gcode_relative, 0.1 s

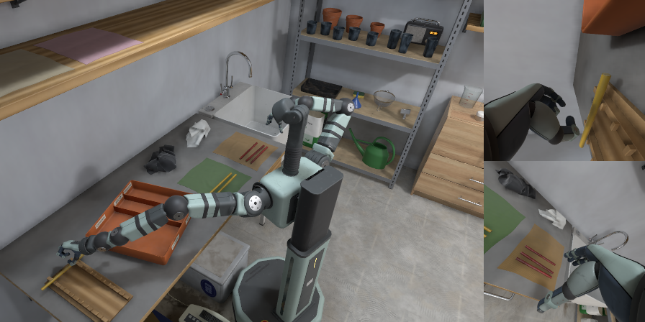R 362 -220 1105, 1 1 -100, 100 0 1, 81, tips 13 -10 103, 18 89 104, 3 90 105, -11 90 102. L 392 865 920, 7 66 -75, -90 -28 -33, 13, tips 14 -22 90, 14 -57 92, 5 -36 62, -8 -34 56. Base. Camera -611 886 2039, 58 -53 -62, -66 -75 3

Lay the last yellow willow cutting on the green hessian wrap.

T2 G91 G1 X-0.5 Y2.1 Z-1.9 A0.0 B0.0 C0.0 S12.3
